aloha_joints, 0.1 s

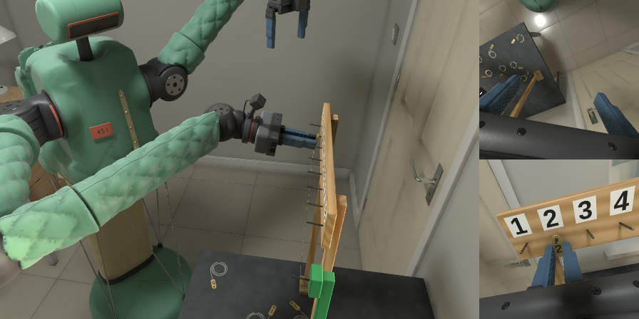R joints 96 23 -83 116 -158 57 78, 757 209 566, 78 61 -14, 62 -79 0, 13. L joints 0 128 30 114 137 -96 38, 519 379 704, 0 0 -100, 0 100 0, 110. Torso joints 699. Camera 1158 -360 1013, -60 54 -59, 67 74 -1
[0.005, 2.237, 0.525, 1.998, 2.387, -1.673, 0.659, 1.00, 1.669, 0.399, -1.449, 2.021, -2.761, 0.997, 1.357, 0.12, 0.699]

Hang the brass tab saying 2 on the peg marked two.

[0.005, 2.237, 0.525, 1.998, 2.387, -1.673, 0.659, 1.00, 1.668, 0.401, -1.449, 2.018, -2.757, 0.984, 1.352, 0.29, 0.699]
